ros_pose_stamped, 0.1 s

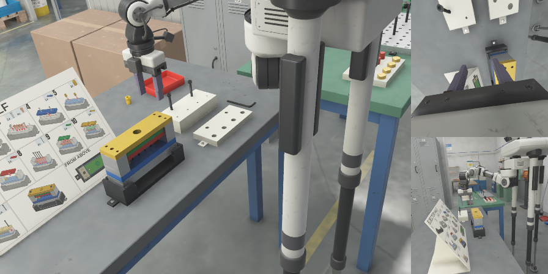R 615 34 183, 0 0 -100, -100 0 0, 57. Base. Camera -157 702 698, 55 -62 -56, -79 -61 -10
pose: {position: {x: 0.6151, y: 0.0336, z: 0.1834}, orientation: {x: -0.708, y: 0.706, z: -0.002, w: 0.000}}
gripper: {position: 0.0570}
base: {forward: 0.0000, left: 0.0000, turn_left: 0.000}

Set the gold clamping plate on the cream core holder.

pose: {position: {x: 0.5891, y: 0.0839, z: 0.1834}, orientation: {x: -0.708, y: 0.706, z: -0.003, w: 0.000}}
gripper: {position: 0.0660}
base: {forward: -0.0002, left: 0.0000, turn_left: 0.000}
